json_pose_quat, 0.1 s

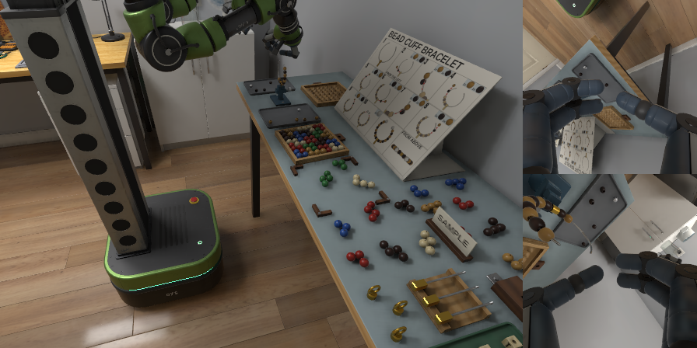R 524 31 979, -4 74 -67, -78 39 48, 12, tips 0 -15 130, 12 14 131, -12 14 130. L 474 342 961, 0 -50 -87, 71 61 -35, 13, tips 0 15 130, 12 -15 131, -12 -14 131. Base. Camera 190 -990 1308, 20 75 -63, 97 -26 0
{"right": {"position": [0.524, 0.031, 0.979], "rotation": [0.159, -0.407, 0.819, 0.373], "gripper": 0.012, "thumb": [0.000, -0.015, 0.130], "index": [0.012, 0.014, 0.131], "middle": [-0.012, 0.014, 0.130]}, "left": {"position": [0.474, 0.342, 0.961], "rotation": [0.098, 0.370, 0.892, -0.239], "gripper": 0.013, "thumb": [0.000, 0.015, 0.130], "index": [0.012, -0.015, 0.131], "middle": [-0.012, -0.014, 0.131]}, "base": [0.000, 0.000, 0.000]}

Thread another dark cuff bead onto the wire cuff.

{"right": {"position": [0.498, 0.047, 0.989], "rotation": [0.140, -0.364, 0.871, 0.299]}, "left": {"position": [0.474, 0.343, 0.961], "gripper": 0.012}}
